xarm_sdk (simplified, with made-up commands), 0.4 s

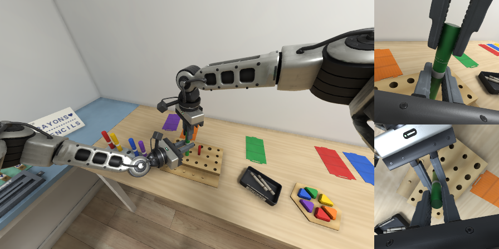R 460 32 182, -2 3 -100, 83 55 0, 18. L 465 26 125, 67 -73 -17, -74 -68 1, 17. Base. Head 5 40. Camera 125 7 515, 76 6 -65, 8 -100 0
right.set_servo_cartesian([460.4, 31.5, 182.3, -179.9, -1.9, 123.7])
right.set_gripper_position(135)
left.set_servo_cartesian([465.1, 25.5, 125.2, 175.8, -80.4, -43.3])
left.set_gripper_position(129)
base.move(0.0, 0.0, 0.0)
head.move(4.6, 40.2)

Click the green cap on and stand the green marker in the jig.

right.set_servo_cartesian([460.4, 29.0, 185.7, -180.0, -1.3, 123.6])
right.set_gripper_position(0)
left.set_servo_cartesian([465.5, 22.8, 130.0, 178.5, -81.5, -46.5])
left.set_gripper_position(0)
base.move(-0.1, 0.0, 0.0)
